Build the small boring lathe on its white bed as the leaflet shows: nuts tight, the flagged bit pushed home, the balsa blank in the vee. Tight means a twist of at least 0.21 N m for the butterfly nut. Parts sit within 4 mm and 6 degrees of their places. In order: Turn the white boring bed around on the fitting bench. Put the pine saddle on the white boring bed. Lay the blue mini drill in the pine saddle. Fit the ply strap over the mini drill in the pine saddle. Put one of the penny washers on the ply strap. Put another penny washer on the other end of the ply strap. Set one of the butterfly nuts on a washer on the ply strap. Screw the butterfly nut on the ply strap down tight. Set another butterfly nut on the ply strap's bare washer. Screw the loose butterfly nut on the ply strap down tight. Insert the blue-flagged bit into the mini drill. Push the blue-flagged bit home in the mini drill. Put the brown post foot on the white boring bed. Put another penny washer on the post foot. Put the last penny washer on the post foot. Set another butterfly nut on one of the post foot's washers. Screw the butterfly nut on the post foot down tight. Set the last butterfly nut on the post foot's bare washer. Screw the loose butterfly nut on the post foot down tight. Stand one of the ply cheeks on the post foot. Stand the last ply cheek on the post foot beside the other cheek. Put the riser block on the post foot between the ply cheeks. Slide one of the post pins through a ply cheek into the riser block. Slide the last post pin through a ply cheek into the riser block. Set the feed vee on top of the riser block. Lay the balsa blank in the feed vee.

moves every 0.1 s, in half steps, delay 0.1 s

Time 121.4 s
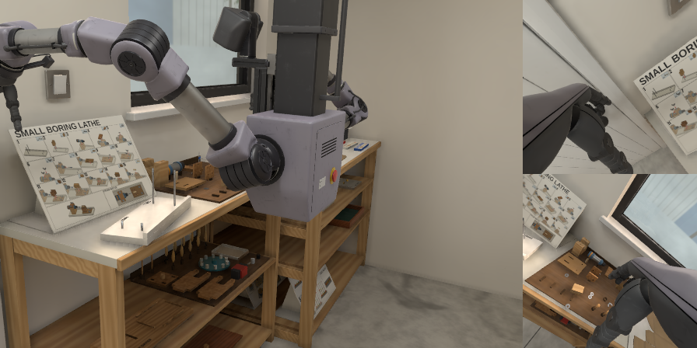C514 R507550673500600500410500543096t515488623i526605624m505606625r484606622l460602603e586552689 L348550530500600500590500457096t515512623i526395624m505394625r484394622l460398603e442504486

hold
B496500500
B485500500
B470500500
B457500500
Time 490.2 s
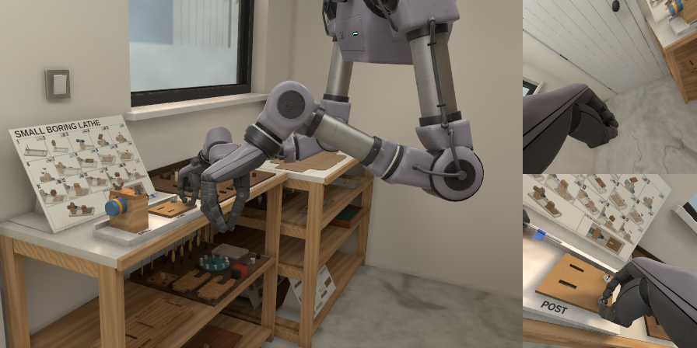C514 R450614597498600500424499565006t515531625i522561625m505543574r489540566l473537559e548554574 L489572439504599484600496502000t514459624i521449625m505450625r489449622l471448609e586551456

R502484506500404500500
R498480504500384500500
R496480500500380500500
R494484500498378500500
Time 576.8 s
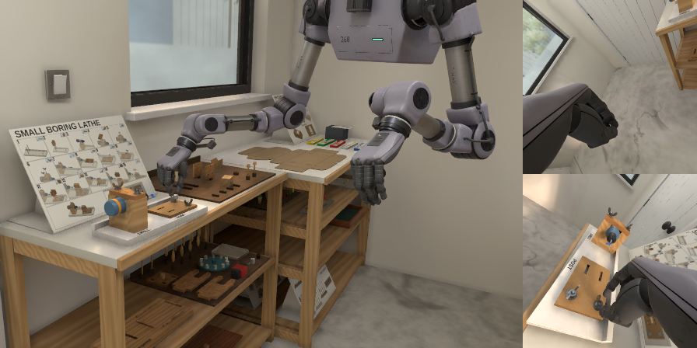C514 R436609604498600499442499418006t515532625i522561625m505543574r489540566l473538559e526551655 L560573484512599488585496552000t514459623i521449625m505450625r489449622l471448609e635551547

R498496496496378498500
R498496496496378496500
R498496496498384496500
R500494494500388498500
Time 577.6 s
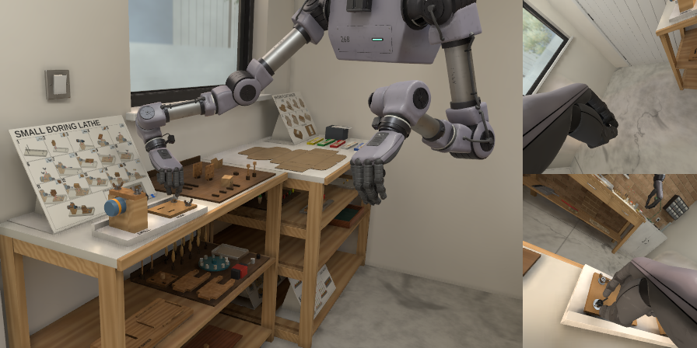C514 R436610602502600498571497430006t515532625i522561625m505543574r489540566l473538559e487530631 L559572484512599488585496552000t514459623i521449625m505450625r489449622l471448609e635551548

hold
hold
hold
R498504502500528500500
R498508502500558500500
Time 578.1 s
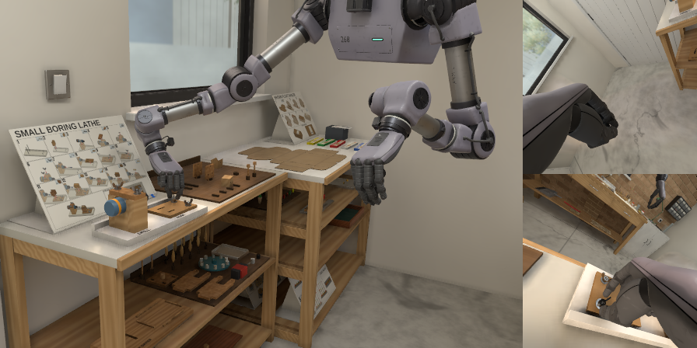C514 R436612603502600498573497431006t515532625i522561625m505543574r489540566l473538559e484527628 L560573484512599488585496552000t514459623i521449625m505450625r489449622l471448609e635551547

R502510506500574500500
R500504502500588500500
R500502502500604502500
R502502504498618502500
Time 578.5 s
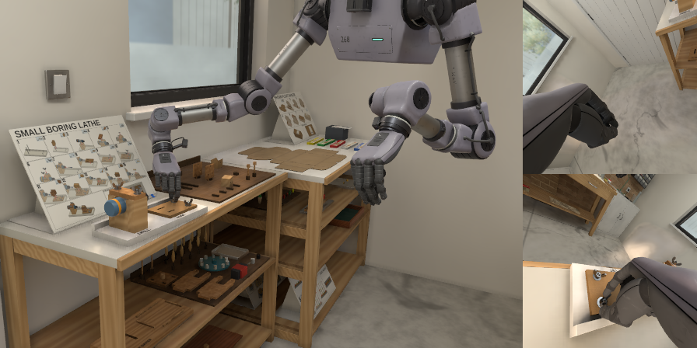C514 R436614603502600499540498408006t515532625i522562626m505543574r489540566l473538559e498540644 L560573484512599489585496552000t514459623i521449625m505450625r489449622l471448609e635551547

R502500504498622502500i500499500
R502500502498620502500
R502500500498614504500
R502500500498612504500
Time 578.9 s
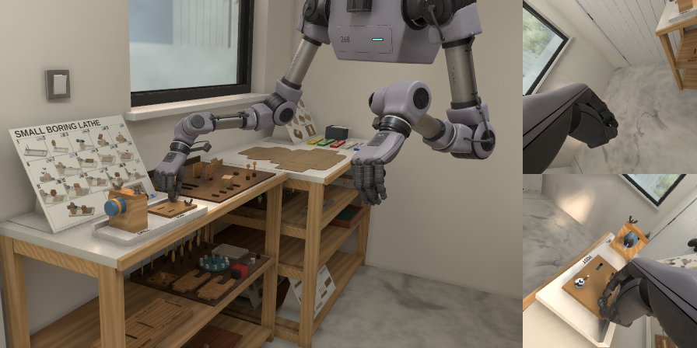C514 R436614604501600499450499414006t515531625i522562626m505543574r489540566l473538559e520549655 L560573484512599488585496552000t514459623i521449625m505450625r489449622l471448609e635551547

R502498500500612502500
R502498500502612502500
R502500500502612502500
R502500498502616504500
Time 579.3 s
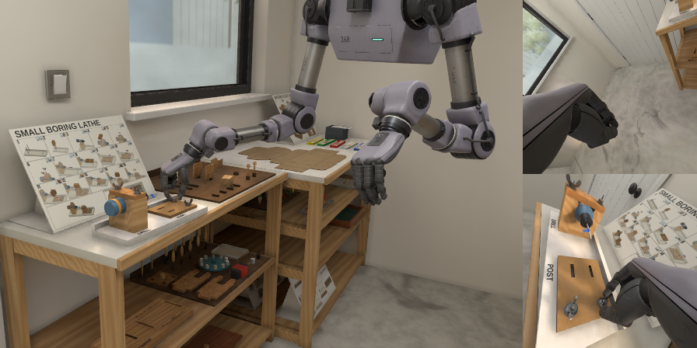C514 R437614604499600499403499476006t515531625i522562626m505543574r489540566l473538559e534554644 L560572484512599488585496552000t514459623i521449625m505450625r489449622l471448609e635551548

R502500498502618504500
R502500498504620502500t501501499
R502498498504620500500
R500494496504594500500
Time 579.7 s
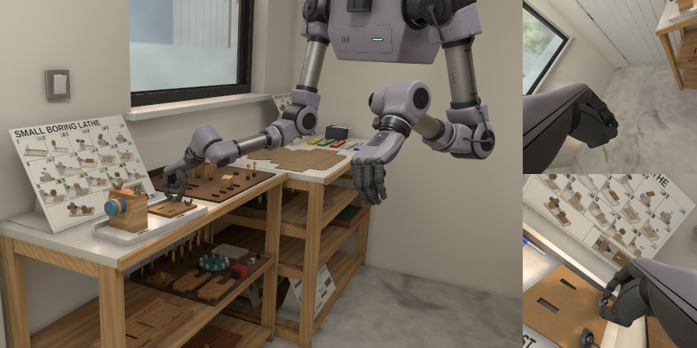C514 R437614604498600500417498556006t515531625i522561626m505543574r489540566l473538559e531552626 L560573484512599488585496552000t514459623i521449625m505450625r489449622l471448609e635551548

R498488500502506500500
R498484502500424500500
R500482506500386500500t501502500
R498482504500378502500t500501500
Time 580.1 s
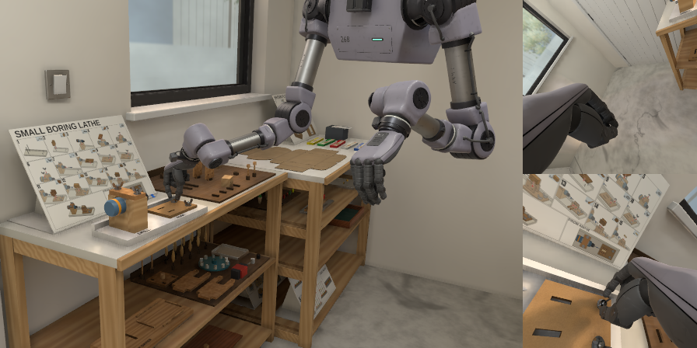C514 R437612604498600501425498566006t515531624i522561626m505543574r489540566l473538559e529551623 L560572484512599488585496552000t514459623i521449625m505450625r489449622l471448609e635551547

R496484502500376502500t500500501
R496488502500378502500
R494492498498378500500
R496496498498380500500
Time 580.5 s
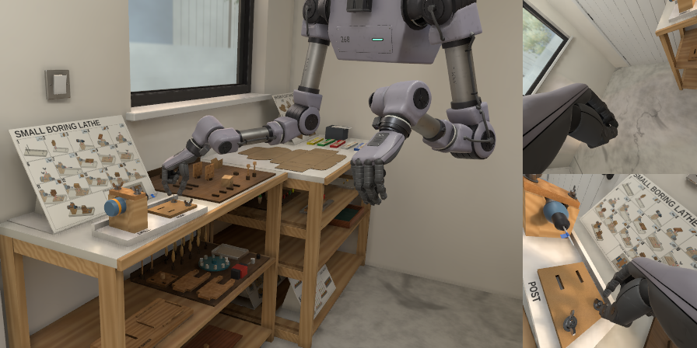C514 R437610604498600500401498485005t515532625i522561626m505543574r489540566l473538559e536554642 L560573484512599489585496552000t514459623i521449625m505450625r489449622l471448609e635551547

R496498498496376500500
R496498498496376498500
R494496498498376498500
R496494496498380498500
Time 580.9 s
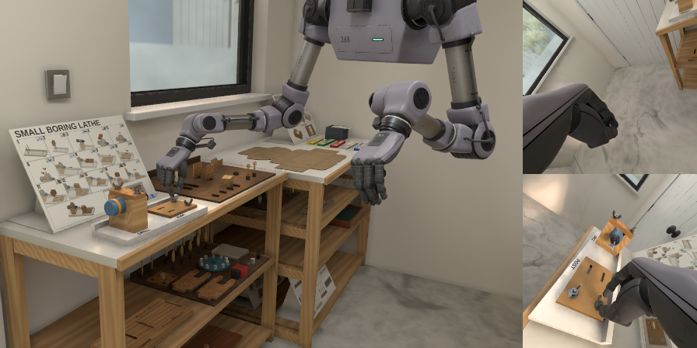C514 R436610604499600499448499414005t515532625i522561626m505543574r489540566l473538559e521550656 L560573484512599488585496552000t514459623i521449625m505450625r489449622l471448609e635551547

R498496494498380498500
R498496494498380496500
R500496496498388496500
R502496496498396496500
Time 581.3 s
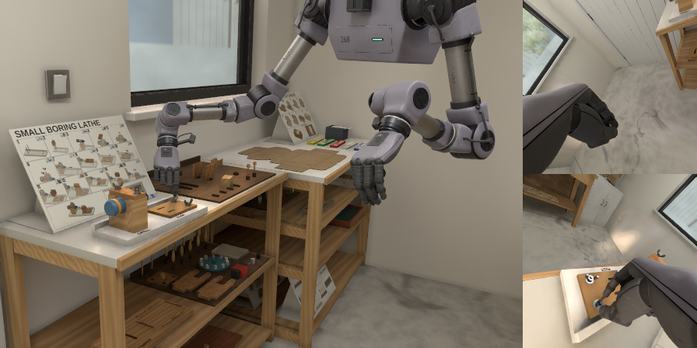C514 R436610603500600499530499405005t515532625i522561626m505543574r489540566l473538559e500541647 L560573484512599488585496552000t514459623i521449625m505450625r489449622l471448609e635551548

R502508496500432498500
R502520496
R502522502502516498500
R500514502502550498500
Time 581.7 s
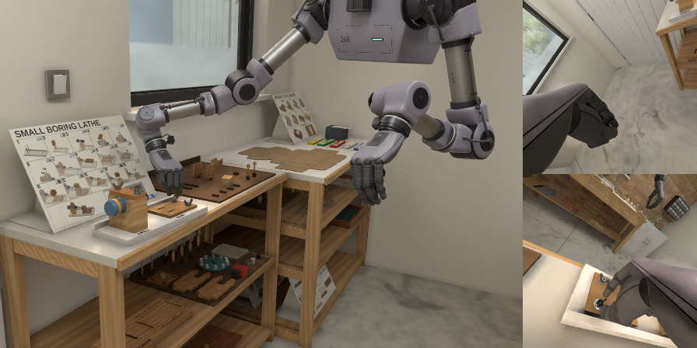C514 R436612603502600498572497431005t515532625i522561626m505543574r489540566l473538559e486529629 L559572484512599488585496552000t514459623i521449625m505450625r489449622l471448609e635551548

R500510504502568500500
R502506502500584500500
R500502502498600500500
R502500504498608502500
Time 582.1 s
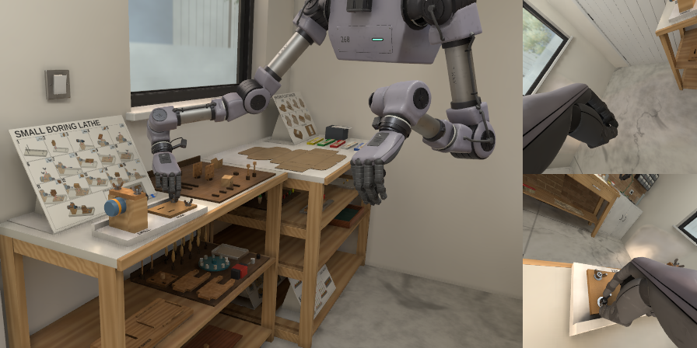C514 R436614603502600499535498406006t515532625i522561626m505543574r489540566l473538559e497539643 L560572484512599488585496552000t514459623i521449625m505450625r489449622l471448609e635551547

R502500502498610502500
R502500502498612502500
R502500500498612502500
R502498500498612502500t500500499
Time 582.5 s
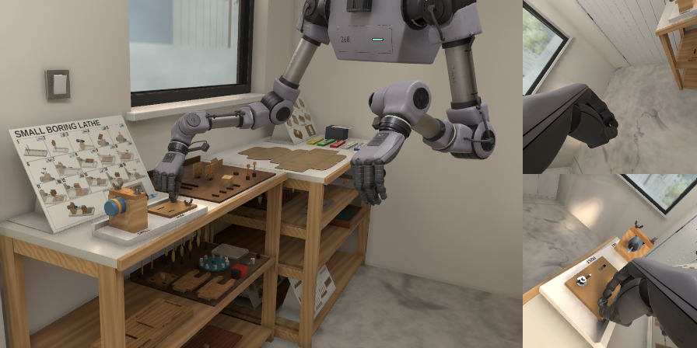C514 R436614604500600498459499409006t515532625i522561626m505543574r489540566l473538559e517548655 L560573484512599488585496552000t514459623i521449625m505450625r489449622l471448609e635551547

R502498500500606502500
R502498500500572504500
R500498498500530504500
R498498500500508502500
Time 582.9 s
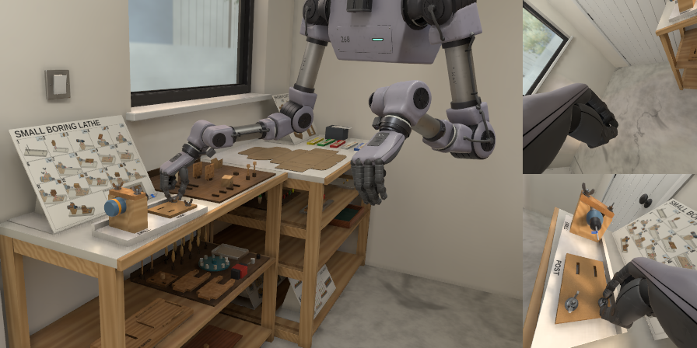C514 R437614604499600498410498456006t514531624i522561626m505543574r489540566l473538559e532553648 L560572484512599488585496552000t514459623i521449625m505450625r489449622l471448609e635551547

hold
Rt501501500
Ri500499500
R500498500500512500500t501502500i500498499
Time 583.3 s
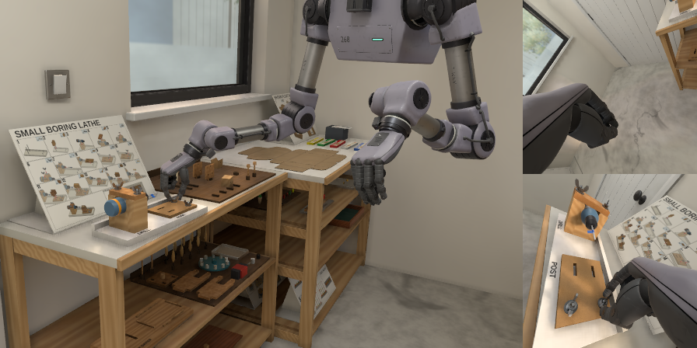C514 R437614604498600498409497459006t514531624i522561626m505543574r489540566l473538559e533554647 L560573484512599488585496552000t514459623i521449625m505450625r489449622l471448609e635551547

R500496500500528500500t501509498i499491497m500500498r500500498l500500499
R500498500500538500500t502515496i499485495m500500497r500500497l500500497
R500498500502538500500t501509497i499491497m500500497
R502500500502538500500t502503499i500497499m500500497r500500497
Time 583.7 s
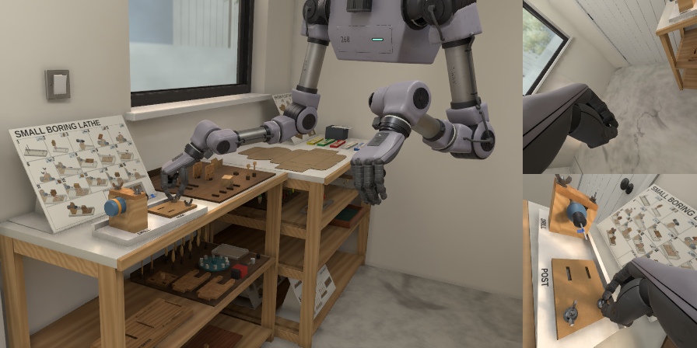C514 R437614604498600498403497478000t514537623i521555624m505543572r489540564l473538558e535554644 L560572484512599488585496552000t514459623i521449625m505450625r489449622l471448609e635551547

R502500500500538500500t501498501i500502501m500500497r500500497l500500498
R502502500500538500500i500501501m500500497l500500498
R502502500502538500500t501497502i500502501r500501498l500501498
R502502500502540500500t502498501i500502500r500501500l500501500
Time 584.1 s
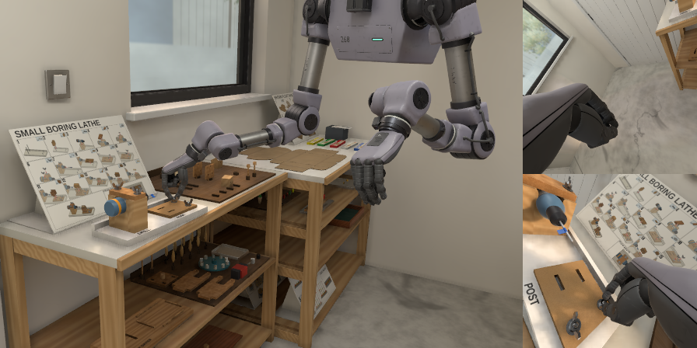C514 R437613604497600499400497505000t513537623i521556625m505543569r489540561l473538555e536554638 L559573484512599488585496552000t514459623i521449625m505450625r489449622l471448609e635551548

R504502500500538500500m500500501r500500502l500500501
R504502500500536500500i500502501m500500502l500500502
R502502500502538500500t502497501i500502501m500500503r500499502
R502502500502538500500r500500502l500500502
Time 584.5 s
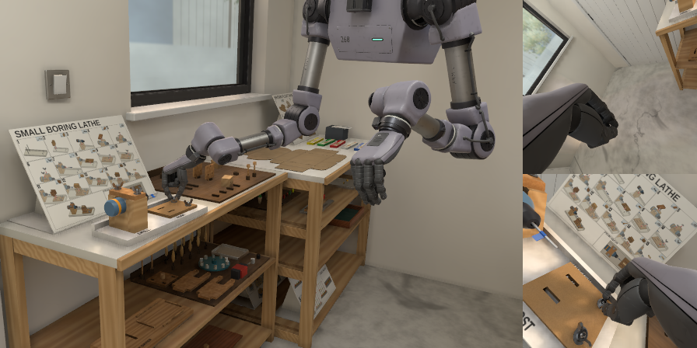C514 R437613604497600500405497532000t513537623i521557625m505543570r489541562l473538556e535554632 L560573484512599488585496552000t514459623i521449625m505450625r489449622l471448609e635551548

R502502500500538500500m500500502
R502502500500538500500
R500500500500538500500m500500501r500500501
R502500500502538500500
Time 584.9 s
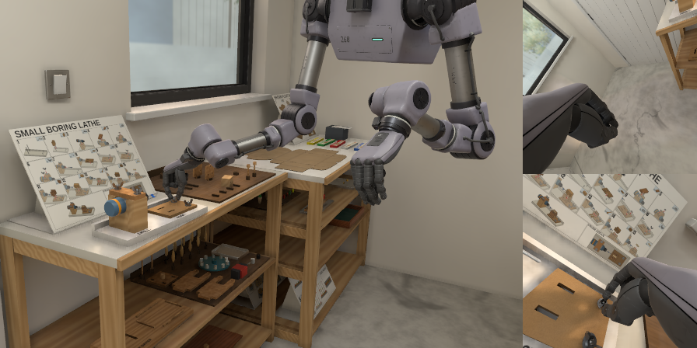C514 R437613604497600501418497557000t513536624i521557625m505543572r489541564l473538558e532553626 L559573484512599488585496552000t514459623i521449625m505450625r489449622l471448609e635551548

R502502500502538500500l500499501
R502502500500538498500
R502502500500538498500m500500501
R502502500500538500500
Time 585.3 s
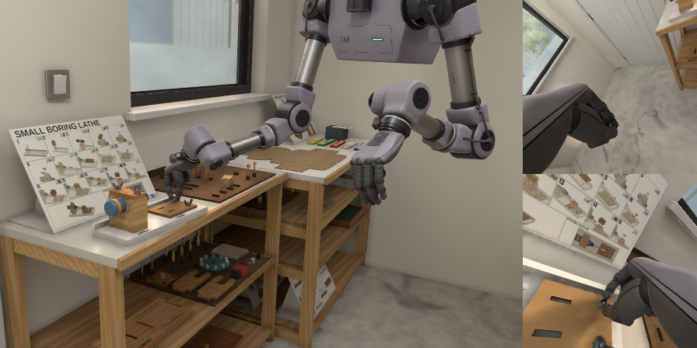C514 R437613603498600501436498577000t512535624i521557625m505543572r489540564l473537558e527551621 L559572484512599488585496552000t514459623i521449625m505450625r489449622l471448609e635551548

R502500500502536500500
R502500500502526498500
hold
R502502500500504500500
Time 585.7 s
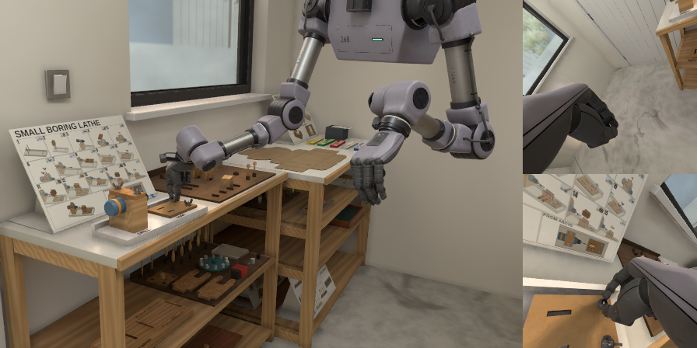C514 R437613603498600502454497589000t511535624i521558625m505543573r489540564l473537559e521548616 L559572484512599488585496552000t514459623i521449625m505450625r489449622l471448609e635551548

hold
hold
R502502500500516500500
R500502500500532500500
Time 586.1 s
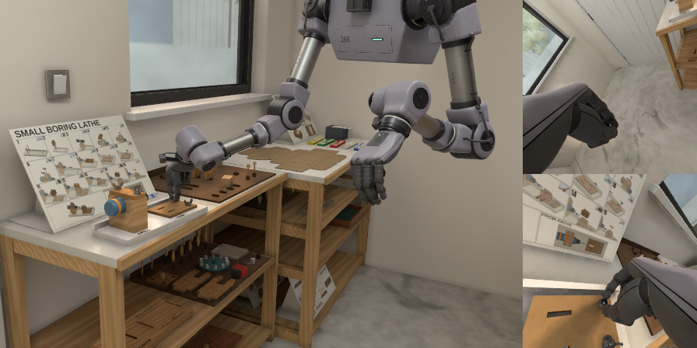C514 R437613603498600502455497589000t511535624i521558625m505543573r489540564l473537559e521547616 L559572484512599488585496552000t514459623i521449625m505450625r489449622l471448609e635551547

R500500500500538498500
R502500500500536498500
R502500500500524500500
hold
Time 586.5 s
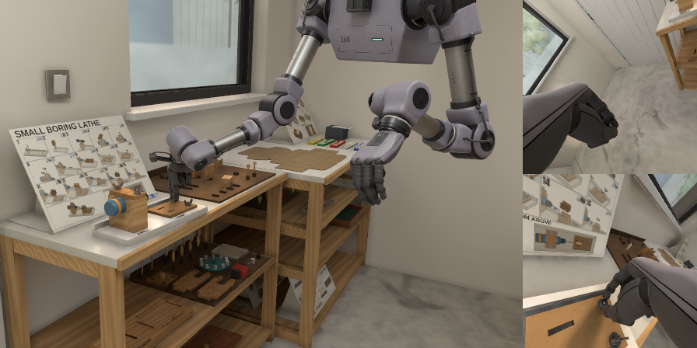C514 R437613603499600503479497598000t510535624i521557625m505543573r489540564l473537559e514544612 L559572484512599488585496552000t514459623i521449625m505450625r489449622l471448609e635551547

hold
hold
R502502500500480498500i500502500
R502500500500460498500t505497501i500503501r500500501
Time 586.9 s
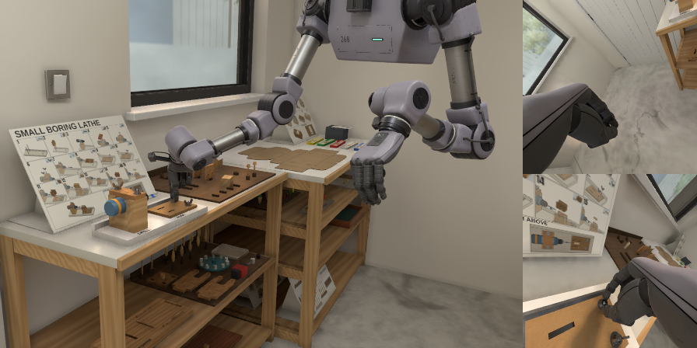C514 R437613603499600503479497598000t510535624i521557625m505543573r489540564l473537559e514543611 L559572484512599488585496552000t514459623i521449625m505450625r489449622l471448609e635551547

R500492502500444500500t505496501i500504501m500500501l500500501
R500482502500438502500i500504501r500500501
R500466502500454502500t502497500i500503500
R498456500500474500500t501498500
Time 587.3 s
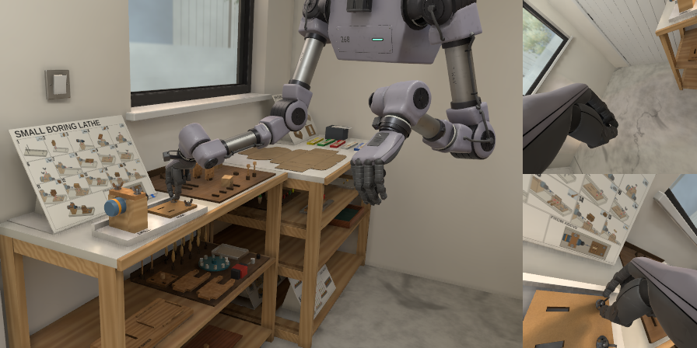C514 R438611604498600502443497582006t515532625i522561626m505543574r489540565l473537559e523549618 L560573484512599488585496552000t514459623i521449625m505450625r489449622l471448609e635551547

R498468498t500499500
hold
hold
hold
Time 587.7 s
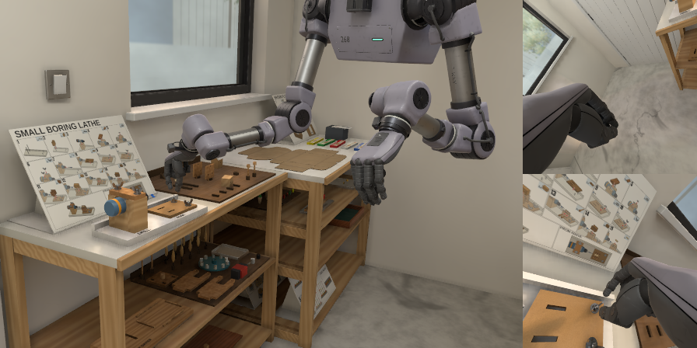C514 R437606603498600502437497578008t515530625i522562626m505543574r489540566l473537559e527550620 L560573484512599488585496552000t514459623i521449625m505450625r489449622l471448609e635551547

hold
Rt500496501i501506502m500500505
Rt500483502i502520503m500505522
Rt500469501i503530501m500527543
Rt500464498i503531498m500552544
Rt500473496i502524496m500555527
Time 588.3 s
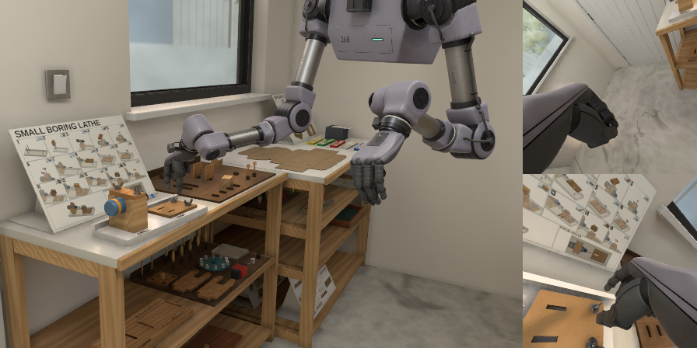C514 R437606603498600502437497578025t515520626i523576629m505545589r489540566l473537559e527550620 L560573484512599488585496552000t514459623i521449625m505450625r489449622l471448609e635551547

Rm500534507
Rm500517499
Rm500507499
Rm500504500
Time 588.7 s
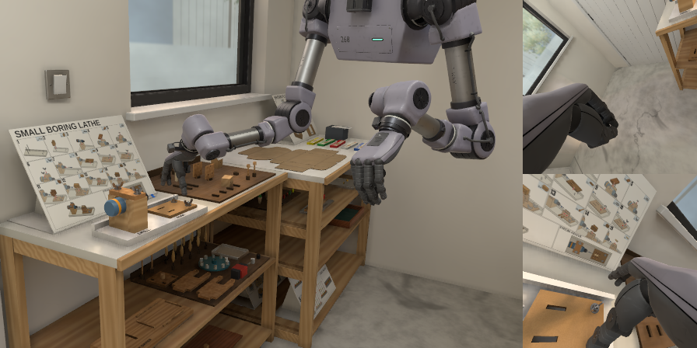C514 R437606603498600502437497578096t515488623i526605625m505602625r489540566l473537559e527550620 L560573484512599488585496552000t514459623i521449625m505450625r489449622l471448609e635551547

hold
R499500510500498500500t500508502i500497501m500495501
R498498530500496502500t500512501i499494501m500491500
R498498556500494502500t500514501i499491501m500489500
